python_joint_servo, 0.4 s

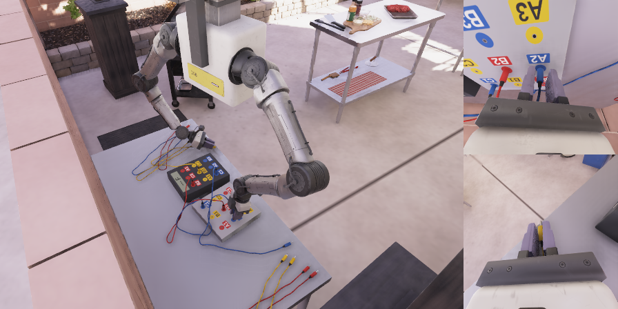R joints 12 45 -107 90 124 -30 39, -49 -167 22, -57 69 -44, 77 64 0, 11. L joints 34 59 -111 115 3 -49 76, 207 278 66, 22 -9 -97, 40 92 0, 22. Torso joints 630. Base. Camera 768 846 1163, -50 -53 -68, -71 70 -2
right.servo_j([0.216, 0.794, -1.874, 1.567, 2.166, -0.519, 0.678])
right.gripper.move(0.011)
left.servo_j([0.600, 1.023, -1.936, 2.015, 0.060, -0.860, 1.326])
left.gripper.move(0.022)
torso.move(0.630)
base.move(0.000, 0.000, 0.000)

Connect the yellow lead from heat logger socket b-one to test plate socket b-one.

right.servo_j([0.216, 0.793, -1.875, 1.565, 2.163, -0.513, 0.681])
right.gripper.move(0.000)
left.servo_j([0.727, 0.991, -2.004, 2.037, 0.340, -0.932, 1.205])
